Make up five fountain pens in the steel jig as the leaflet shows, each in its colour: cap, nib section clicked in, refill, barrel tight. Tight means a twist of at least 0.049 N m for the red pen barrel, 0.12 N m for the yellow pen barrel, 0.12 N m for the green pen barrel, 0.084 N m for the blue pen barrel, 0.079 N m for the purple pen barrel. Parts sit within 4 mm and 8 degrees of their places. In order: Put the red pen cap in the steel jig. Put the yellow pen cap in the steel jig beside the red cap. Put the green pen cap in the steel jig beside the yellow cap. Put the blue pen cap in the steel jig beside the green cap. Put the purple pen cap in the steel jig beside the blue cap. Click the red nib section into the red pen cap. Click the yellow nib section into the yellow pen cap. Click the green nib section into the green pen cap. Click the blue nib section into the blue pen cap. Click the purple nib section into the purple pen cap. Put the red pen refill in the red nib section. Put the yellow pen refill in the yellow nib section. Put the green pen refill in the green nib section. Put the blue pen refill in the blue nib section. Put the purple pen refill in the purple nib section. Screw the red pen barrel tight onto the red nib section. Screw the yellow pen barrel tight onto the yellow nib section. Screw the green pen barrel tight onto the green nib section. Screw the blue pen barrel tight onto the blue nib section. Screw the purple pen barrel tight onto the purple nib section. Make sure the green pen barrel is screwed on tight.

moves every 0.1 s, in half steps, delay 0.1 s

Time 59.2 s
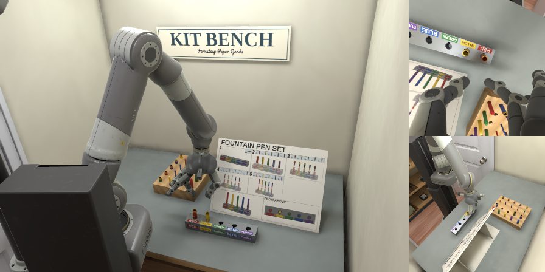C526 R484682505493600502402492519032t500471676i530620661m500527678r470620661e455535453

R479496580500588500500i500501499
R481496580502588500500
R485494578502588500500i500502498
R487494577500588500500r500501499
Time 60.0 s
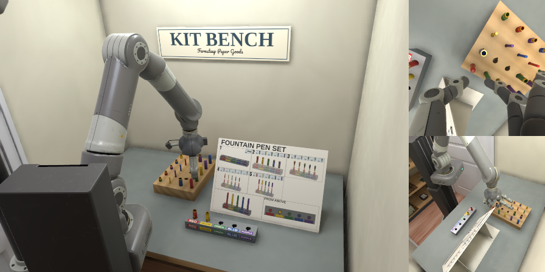C526 R477679541500600507498493600033t500471676i530623659m500527678r470623658e443541474

R498496597502592500500
R501498602502592500500
R503502602500586500500
R506510596500574498500
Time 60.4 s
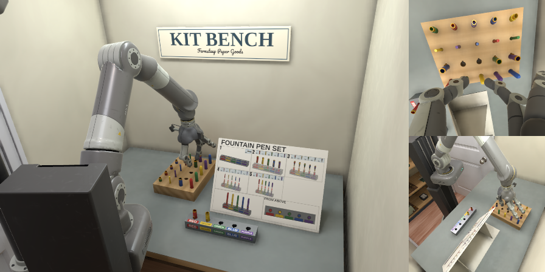C526 R476678561504600505565494576033t500471676i530623659m500527678r470623659e434550489

R506518566502550498500
R503520534502528500500
R503512512504512500500
hold
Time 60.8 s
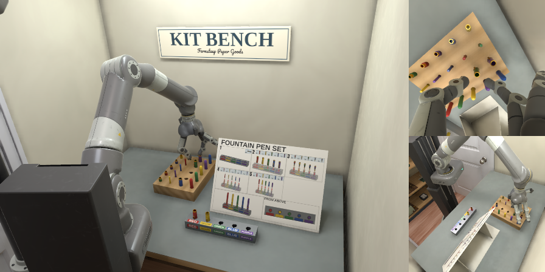C526 R477682576506600502590494544033t500471676i530623659m500527678r470623659e430563501

hold
R500498498500500500500
hold
hold
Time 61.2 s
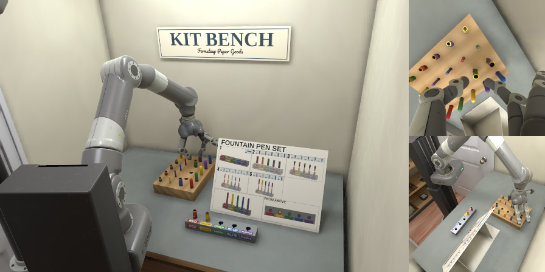C526 R477682577506600503590493542033t500471676i530623659m500527678r470623659e430563501

R500514500t500504500i500502498m500496500r500502498
R500528500t500505500
R500536500t500505500m500495500
R500534500t500505500m500495500
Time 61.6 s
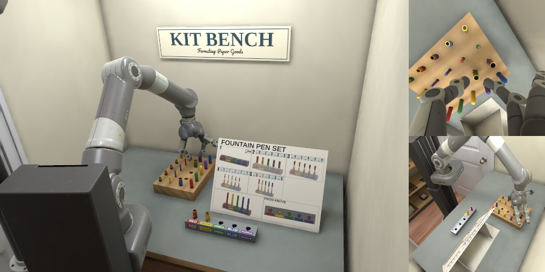C526 R477685577506600503590493542027t500473676i530622659m500524678r470622659e431564502

R500526498t500505500m500496500
R500516500t500505500m500495500
R500506500t500505500m500495500
Rt500505500m500495500
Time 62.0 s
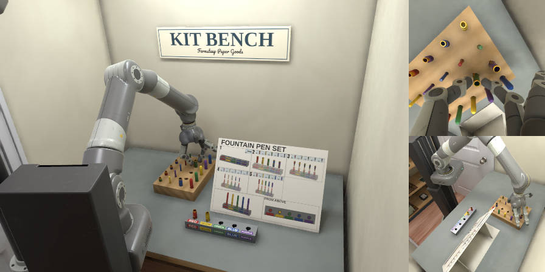C526 R477691577506600503590493542017t500479676i530622659m500519678r470622659e431567504

Rt500505500m500495500
Rt500502499i500502498m500495498r500502498
Rt500505497i500499501m500490495r500499501
R500498500t500508496i500494505m500485493r500494504
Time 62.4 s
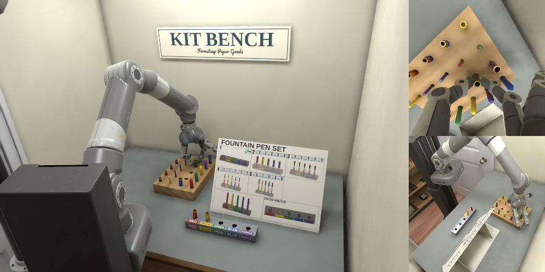C526 R477691577506600503590493542011t500482676i530622660m500517679r470622660e431567504

R500484500t500509496i500492507m500487494r500492506
R500466500500498500500t500510496i500491507m500487495r500492506
R500444496500492500500t500509497i500493505r500492505
R495426490500486500500i500495503r500492505
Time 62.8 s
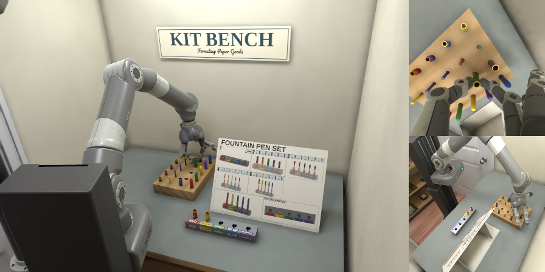C526 R477687577506600503590493543010t500482675i530614666m500515677r470614666e431565503

R485414467500472500500r500492505
R471414438498460500500r500492505
R462436405498450500500i500503498r500492505
R460464381498444500500
